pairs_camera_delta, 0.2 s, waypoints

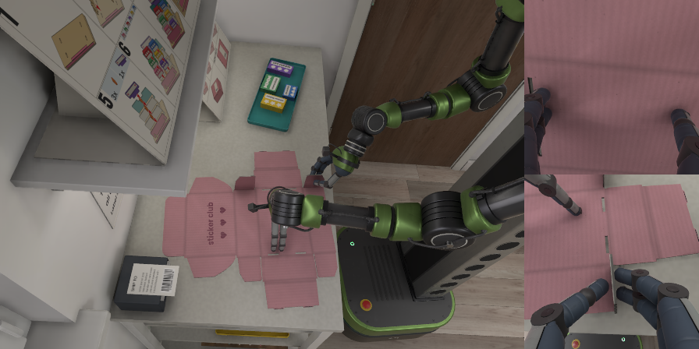R 168 12 1169, -59 46 67, -7 -85 52, 6, tips 0 -12 145, 12 11 147, -12 11 147. L 38 144 1119, -7 56 83, -8 -83 55, 126, tips 0 76 146, 12 -74 147, -12 -74 147. Base. Camera 1823, 7 -55 -83

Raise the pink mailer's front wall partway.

R: position x=-2 y=+0 z=+1 rotation rx=+0.0 ry=+0.2 rz=-0.1 grip=-6 thumb thumb_x=+0 thumb_y=+5 thumb_z=+0 index index_x=+0 index_y=-5 index_z=+0 middle middle_x=+0 middle_y=-5 middle_z=+0 | L: position x=+2 y=+11 z=+13 rotation rx=-1.4 ry=+0.4 rz=-0.4 grip=-9 thumb thumb_x=+0 thumb_y=-3 thumb_z=+1 index index_x=+0 index_y=+3 index_z=+1 middle middle_x=+0 middle_y=+5 middle_z=+2 | base forward=+0 left=+0 turn_left=+0.0
